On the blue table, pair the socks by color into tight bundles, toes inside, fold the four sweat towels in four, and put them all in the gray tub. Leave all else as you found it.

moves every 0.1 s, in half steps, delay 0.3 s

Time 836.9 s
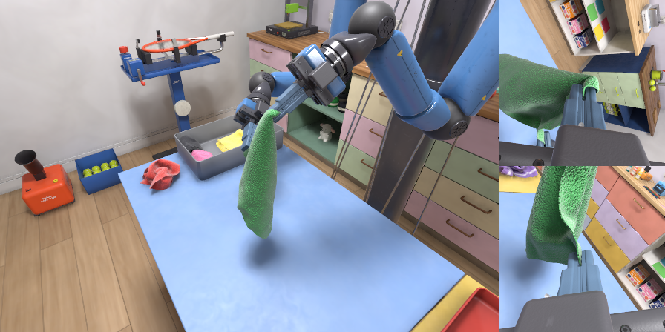C538 R498595387479533408420440497002e576584486 L510561361422556471438424520002e614582391

R503486517512506514500 L516506504520514508500
R502486518512506511500 L516506504521514507500
R502488518512506511500 L514508505520514505500
R503488517513504512500 L514510505520516505500
R503488517514504511500 L516510507520516505500
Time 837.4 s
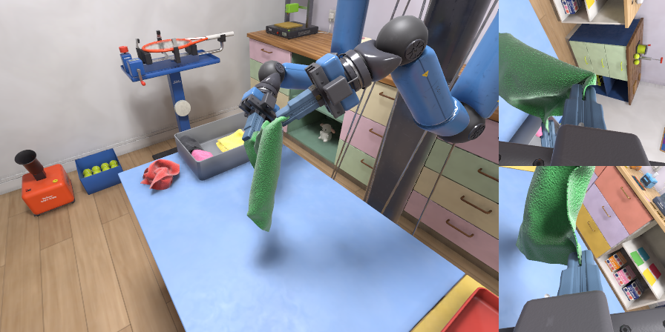C538 R498591393468540414429430494002e580584489 L515563363414552494448415512002e622583390

R502488518514506511500 L517508505520514505500
R503488520512506511500 L517508505520514505500
R505488518512504511500 L514510505521514507500
R502486518512504511500 L514508505521514507500
R502486518513506510500 L514508505520514505500
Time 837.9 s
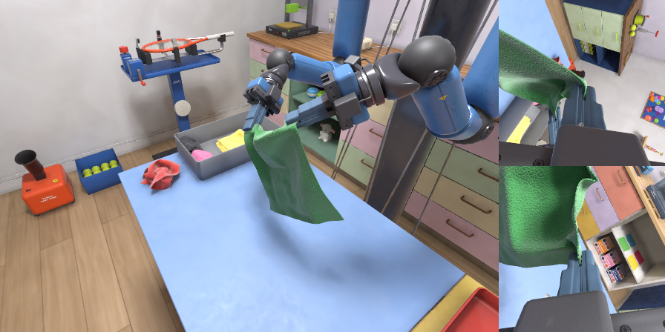C538 R499588397460546420436424489002e583584491 L519566364413547514453412503002e626583390

R503488517513506510500 L514508508520514502500
R503488517513504510500 L513508510520514502500
R502488518513502507500 L513508510518516501500
R502488518513502507500 L513510510520518497500
R502486518514502505500 L513510510521518495500
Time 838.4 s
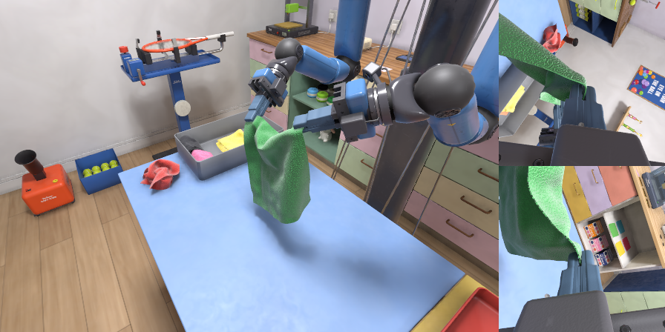C538 R500584403452551429443420481002e585583493 L523568366415537537457410491002e628584390

R502488518514502505500 L514508508521518495500
R500486520514502505500 L514508508521518495500
R502486521514502505500 L513510510520518494500
R502488521514504505500 L514508511518518495500
R502488521514504505500 L514508511518516495500
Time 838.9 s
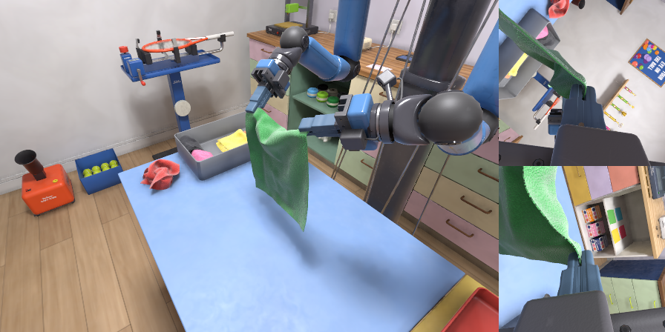C538 R500581408448557436446420473002e584583493 L527571368423532556452414482002e625583386

R503488520513502504500 L513508510518516495500
R503488517513502504500 L511508508518516495500
R502490516513502504500 L510508507515514495500
R500490514511500503500 L510506507514512497500
R500492511509500503500 L510504507511510497500
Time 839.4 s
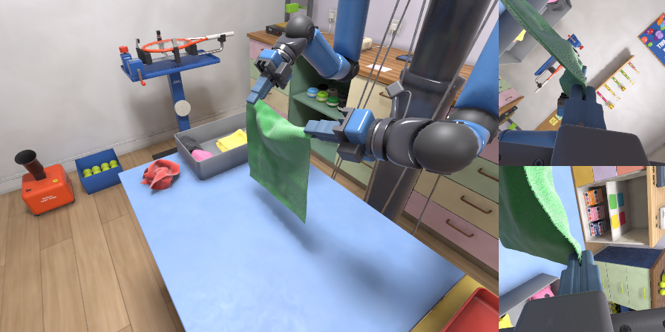C538 R501577414443562447449422463002e583584492 L531573371436522573444421475002e623582383

R500494508506502503500 L507504507508508497500
R501496504504500501500 L503502503507506498500
R501498501 L501500501503502500500
hold
hold
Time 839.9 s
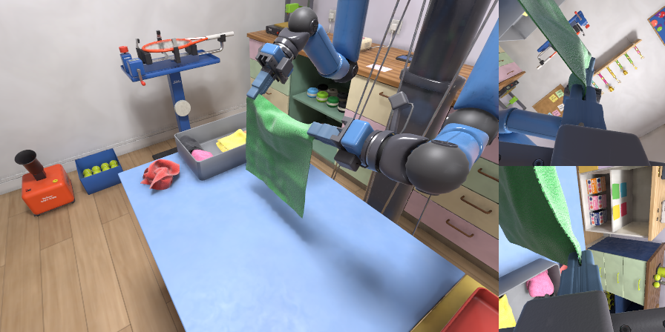C538 R501576416442565451451424459002e581584491 L532574373443517580440424473002e621582381

hold
hold
hold
R509506505503500497500 L507506504503500497500
R516512510504500496500 L517512508504498493500
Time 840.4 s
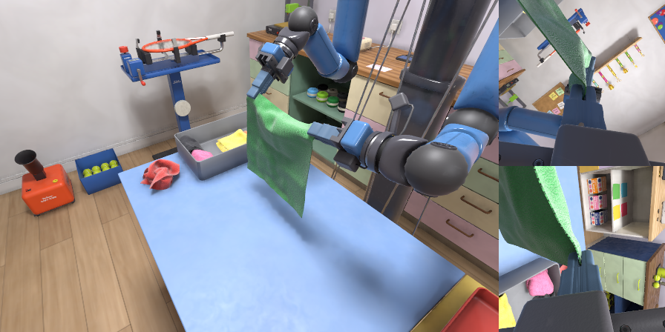C538 R501576416442565451450424459002e581584491 L532575373442517580440424473002e621582381

R520516514506500494500 L523516511505498491500
R524518518507500493500 L527518512505498491500
R527522518508500491500 L529520514507498490500
R526524516510500490500 L526522514508498489500
R526526516510500487500 L526524514510498487500
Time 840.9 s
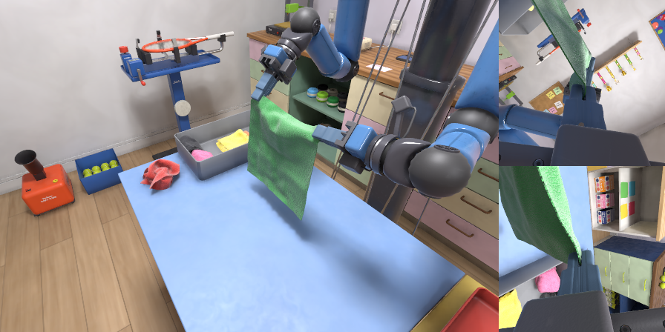C538 R506580420445570454446429455002e584583494 L538579375442518580436430469002e625583385

R524528515510500487500 L526528514510498487500
R523530517511500488500 L524530512508498489500
R522532515510500490500 L524532512508498489500
R519534512506500494500 L520534511504498493500
R511534508503500497500 L510534507
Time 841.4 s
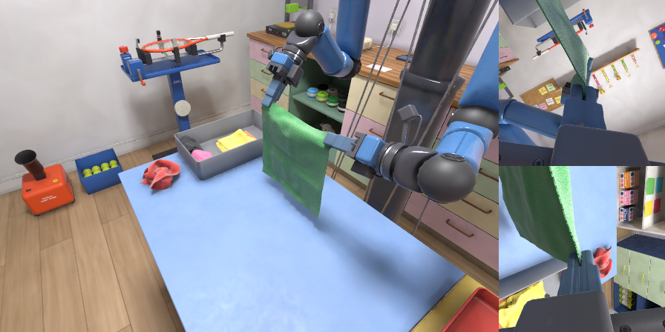C538 R512587424453579461440438449002e586583497 L544586379442517580430439463002e631584391

R491526495 L491526495
R473518482 L473518482
R463512475 L464512474
R461508474501500499500 L463508472500500497500
R464504477503500497500 L463504475501498496500
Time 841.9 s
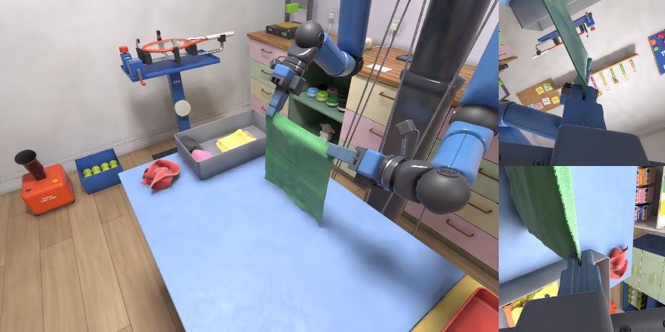C538 R511595423455581463438441448002e587582498 L543594378442517580428442461002e631584391

R468502478503500497500 L466502478504498496500
R470502479504500496500 L470502479504498496500
R470502482504500496500 L471502481503498494500
R474502484503500494500 L476502482503498494500
R481500488 L480502486
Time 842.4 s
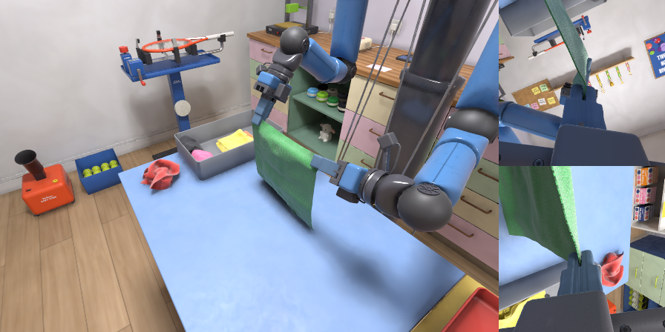C538 R502596416457583465436445446002e578584488 L534595371442517580427446459002e623582383

R490500493501500499500 L490500493501500499500
hold
R501498501
hold
L500500500
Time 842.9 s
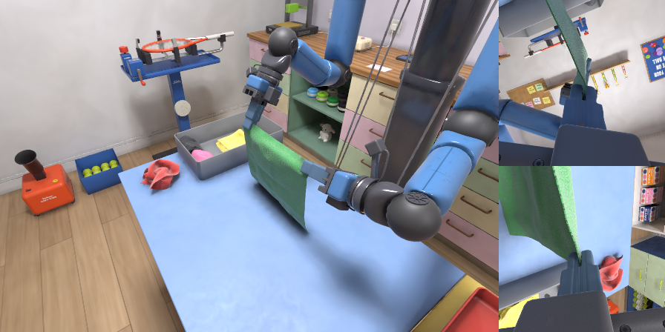C538 R498597414459585466435447446002e573584483 L530595369443517580426448458002e619581379

hold
hold
hold
hold
hold
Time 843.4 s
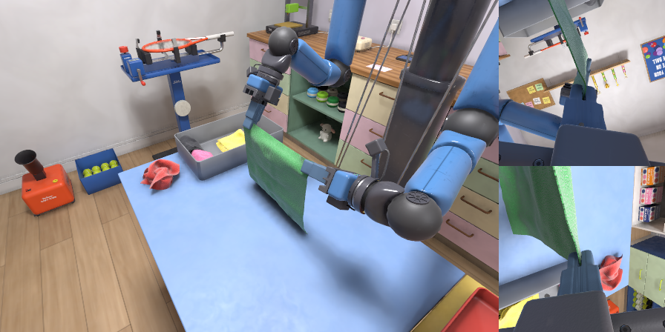C538 R498597414459585466435447446002e573584483 L530595369442517580426448458002e620581379

hold
hold
R493508496503500497500 L493508493499498496500
R484518490504500496500 L484518488497496492500
R478526485504500496500 L480524483497494489500
R474528484506500494500 L478528482496494487500
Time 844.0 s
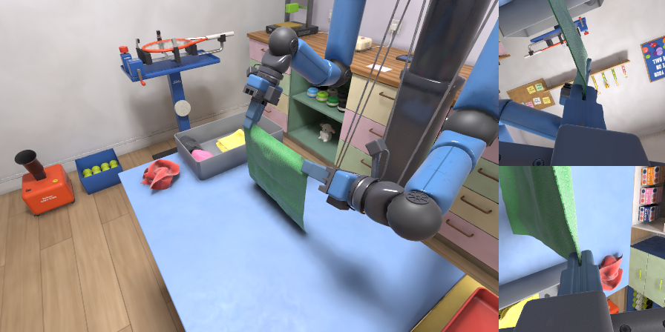C538 R497598413460586467434448445002e572584482 L529597368442519579425449458002e619581379

R474530484506500494500 L474530481494494486500
R474532484506500494500 L474532481494494486500
R474532484506500494500 L476530479493494487500
R474530484506500494500 L476530479493494487500
R476530485504500496500 L473530479490496490500
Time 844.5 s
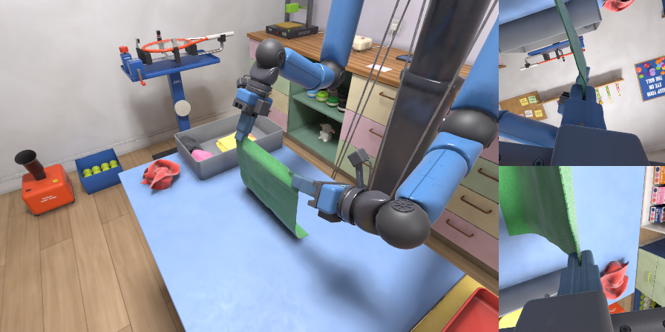C538 R491606409465589470432454443002e566583477 L523604364441529576422456456002e614579375

R474532486504500496500 L473532479486498495500
R474534486504500496500 L473532479483498497500
R473532485504500496500 L473532479484498499500
R473534485504502496500 L473532479486498497500
R476534485506502497500 L471532478484498496500
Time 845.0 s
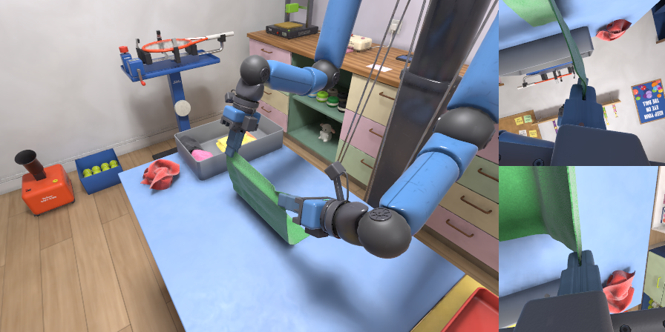C538 R483616404470592474430460441002e559582471 L514614358441541569420456459002e608576370

R477530486506500497500 L474532478484498499500
R479528488504500496500 L477528481487498499500
R481524490 L481522485489498497500
R486518495501500499500 L486516486490500499500
R493508499 L494508492
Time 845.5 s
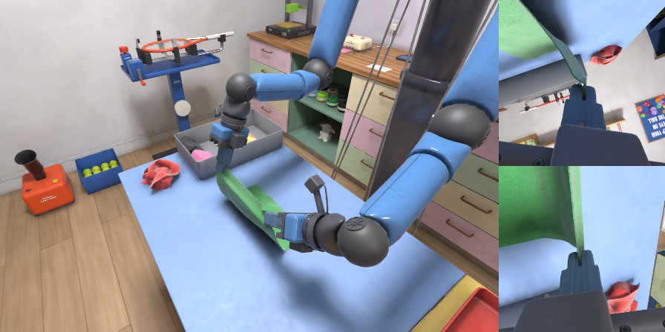C538 R476625399474594478428465440002e552579465 L507622352441550563420453463002e601572366

hold
L503498497499498499500
R500500503
L501500499
hold
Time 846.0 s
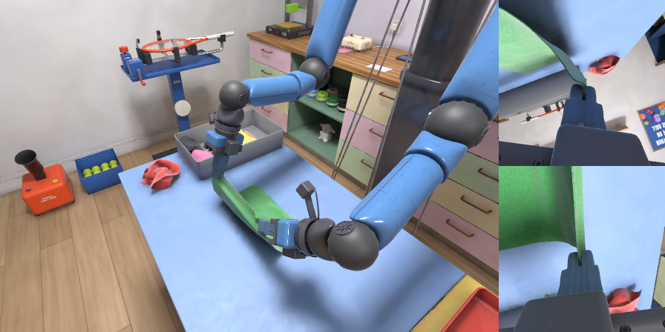C538 R475627398474594478428466440002e550578464 L505624351441553561420452464002e599570365

hold
hold
R500498503
R501500504 L506500500496502501500
R506502506500500503500 L510502501493506504500
R511504508499500504500 L514506505492510506500
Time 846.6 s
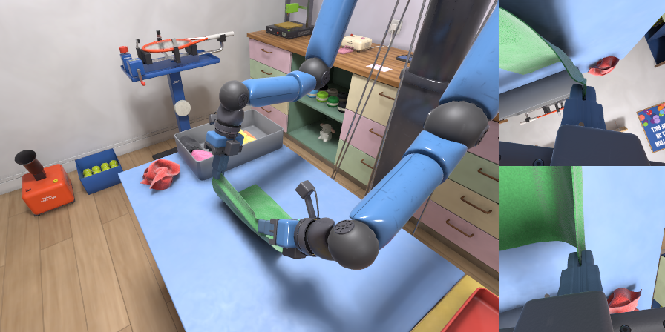C538 R475627398474594478428466440002e550578464 L505624351441553561420452464002e599570365

R516504510497502506500 L517510508489512506500
R517506511497502506500 L520512511485512507500
R519508510496500507500 L521512512485514510500
R519510510496500507500 L521512512486516509500
R520510511496500507500 L523514511485516507500
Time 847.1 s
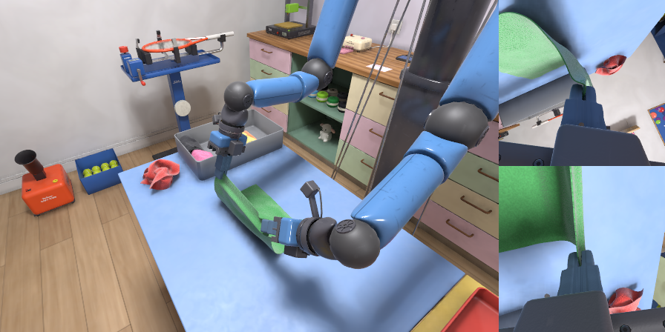C538 R478628400471593476429463441002e555580467 L508626353443555561420446475002e601572367

R520510511496500507500 L521514512485516510500
R520510511495500509500 L523514514485516510500
R521512512493500507500 L523514514486516509500
R523514514493500507500 L523516514487516510500
R523518514493500510500 L526518514487518510500
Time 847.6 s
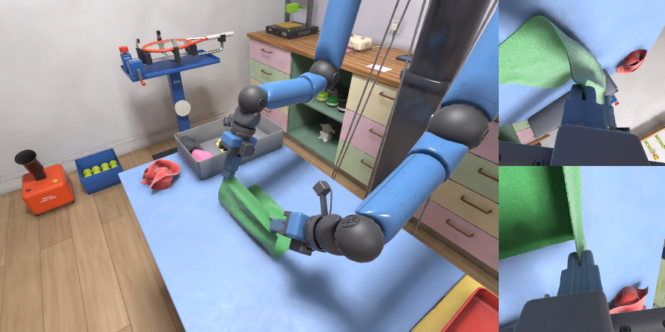C538 R483631403464589471432454443002e563583474 L514631357447559561424435497002e605575370

R524518515493500510500 L526518514485518510500
R524518515492500509500 L526520514485518510500
R524518515490500510500 L527520515486518512500
R523520514493500510500 L526520514487516510500
R523520514495500509500 L524522512487516507500
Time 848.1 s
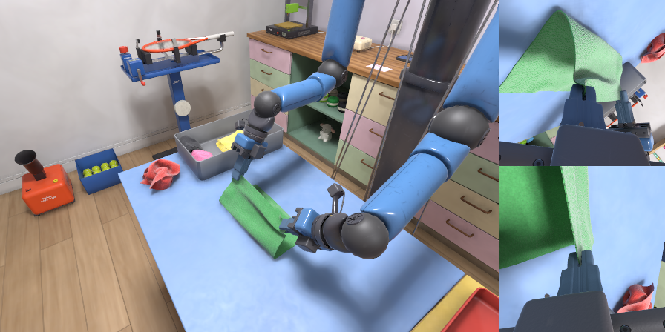C538 R490636406457584465436445446002e572584482 L521636361452563561432429518002e609577374

R521522512493500507500 L521522512486516509500
R520524514492502509500 L521524512487516510500
R519526512495502509500 L521524512489516509500
R519524512495502509500 L521524512487516507500
R517522511494500506500 L519524510487514507500
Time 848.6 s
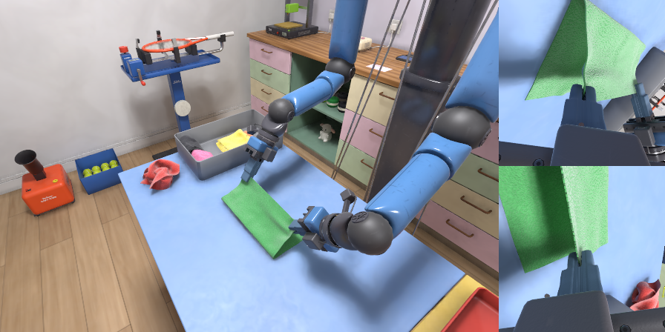C538 R496642410451577460441436451002e580584490 L528642364455566561443427537002e613579377

R514520508494500506500 L516520507490512507500
R510514507 L511512505
L504504501499502501500
L500500500
hold
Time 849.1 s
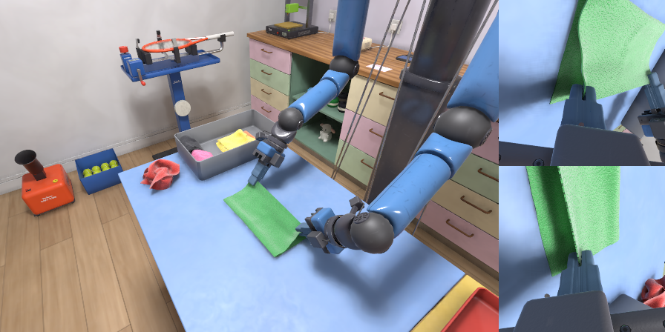C538 R500648413446573457444431454002e584583495 L532648367458568560452427550002e615580379

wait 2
R500502500499500501500 L501502501499502501500
R500504500497500503500 L501504501
R500506500497500503500 L501506501497504503500
R500504500497500503500 L500504500
R500502500 L500502500
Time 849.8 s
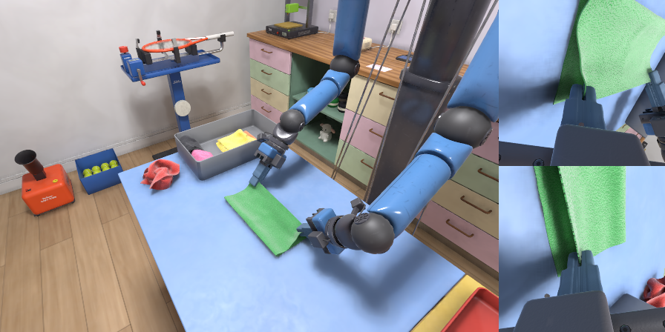C538 R500649413446572457444431454002e584583495 L532649367458568560454427551002e615580379

R500500500499500501500
R500500500
hold
R501500501500502500512 L500500500500500500512
hold
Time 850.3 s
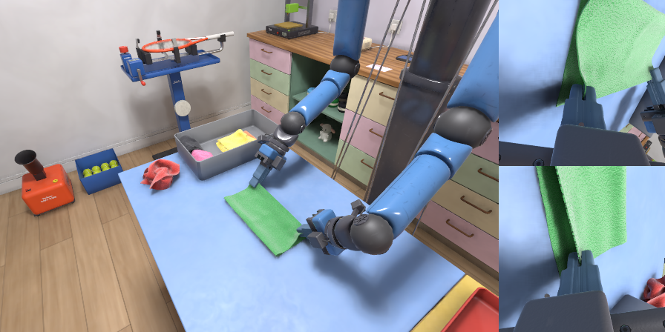C538 R500649413445570455446429456002e584583495 L532649367458568560455427552002e615580379

hold
hold
hold
hold
hold
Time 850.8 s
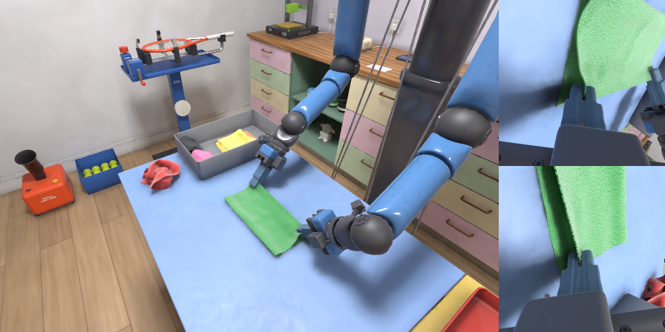C538 R500649413444570456445429456014e584583495 L532649367458568560455427552014e615580379

hold
R499494516 L511494491
R499490530500498500500 L522490483
R502486535 L529486481
R504478537499498499500 L531480482
R506470534501498496500 L531470482499500504500
R509462525504498496500 L531462485496500507500
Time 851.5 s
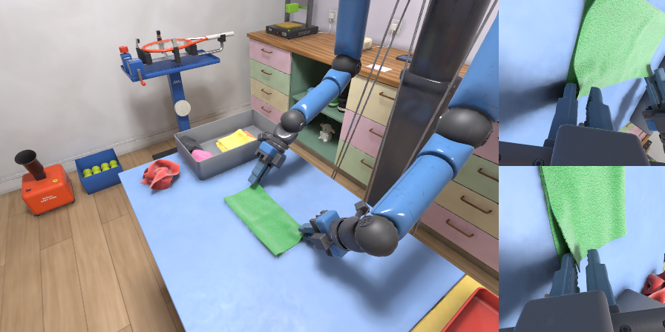C538 R500648417445570455445429456014e588583497 L535648365458568560455427552014e617581380

R510458518504500496500 L528458488495502509500
R507458513504500493506 L525456491493502510503
R501462504501506490500 L521460493492502511500
R499468499500514489511 L517466494490504513505
R499472496500518486500 L514470494489504514500
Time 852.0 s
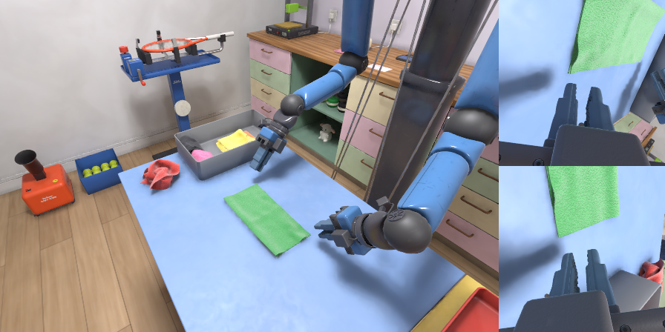C538 R503637425449574456443433453014e594581500 L545637360454568557460427555014e625583385

R497474494498520482516 L513472496488504516505
R498476493497524480500 L511472494488504516500
R498476493497526477506 L513472493488504516500
R498478493497526477500 L511474494486506517500
R497478492497526477505 L511476497486506517504
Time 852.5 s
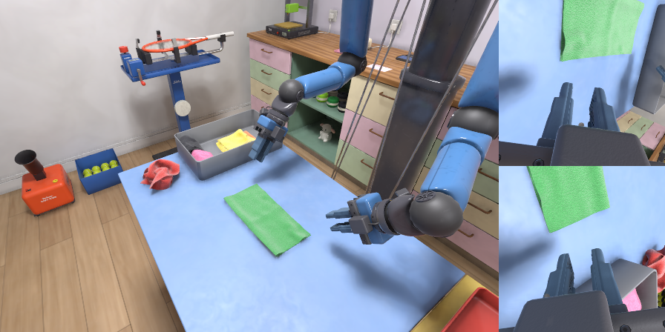C538 R502630424453580463428441464030e589582498 L548629359447567552471429564021e631584390

R497480492497526477500 L510476496486504517500
R497482492498526479505 L508480497488504516500
R498484493498524479500 L507482496489504514500
R498486493498522482505 L507484496490504513505
R497488494497518486500 L506484497492502511500
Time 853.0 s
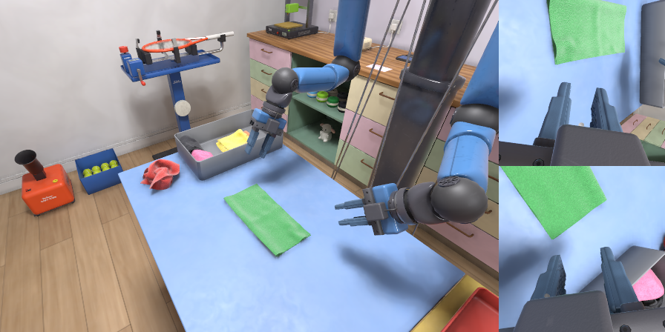C538 R502624422463588471410458486045e581584491 L552622357439565545486434574025e635584396

R499490496497514489500 L504488499495502509500
L503494500
R500498500500502497500 L501498501499500501500
R501500501501500499500
hold
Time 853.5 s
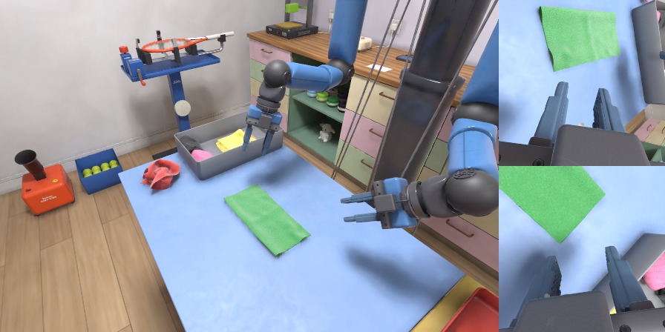C538 R501621420471592475404471503050e577584486 L553618357433561542494439579030e637584398

R500500497500500500500
R500502489500506497500
R502504480500512494503
R504506473501516493500
R504506467503518491500
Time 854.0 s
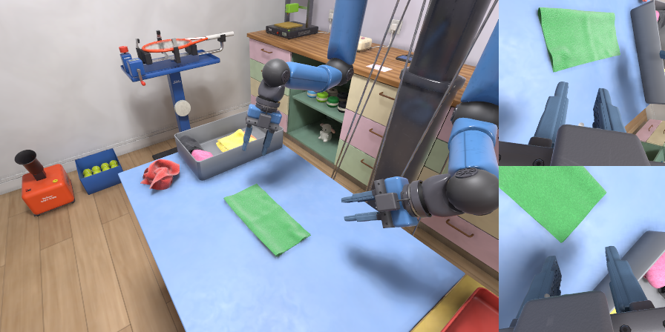C538 R501621420472593476404472504050e576584485 L553618357433561542494440580030e637584398

R502506463501522490500
R502508463501524490500
R505508460503524489500
R506508459501524487503
R505510460501526487500
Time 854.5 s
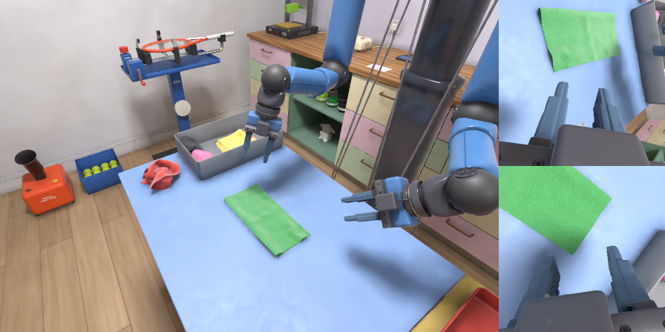C538 R502623410476596483405480524053e569584478 L553618357433561542494440579030e637584398

R503512459501526487500
R506512459501526487500
R508514460501526487500
R506516462501526490500
R506518465501526490500
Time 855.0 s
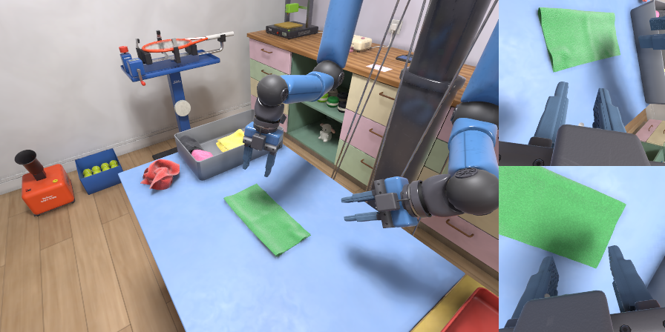C538 R503626400483598489411490544056e561581467 L553618357433561542494440579030e637584398

R508522463503530489500
R508530463505532489500
R509538464505532489500
R509542464505530489500
R508542472503524491500
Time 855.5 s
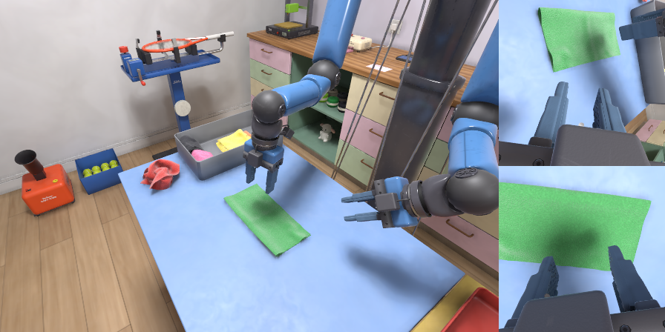C538 R505632389492600495426497567056e555577456 L553618357433561542494440580030e637584398

R507540481503516494500
R503540491500508497500
R500540497
R500538500
R500530500500500500500
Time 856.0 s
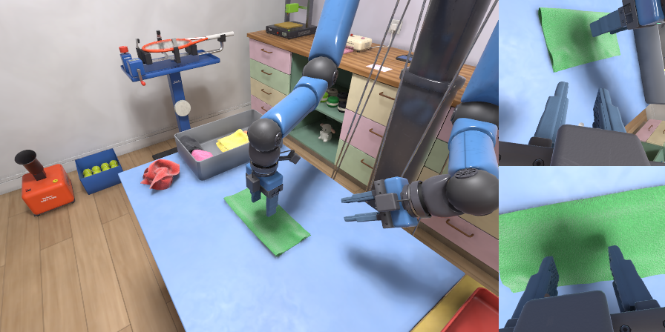C538 R508645381500600500443500582056e551572447 L553618357433561542494440579030e637584398

R500516500
hold
R501500501
R501500501
hold
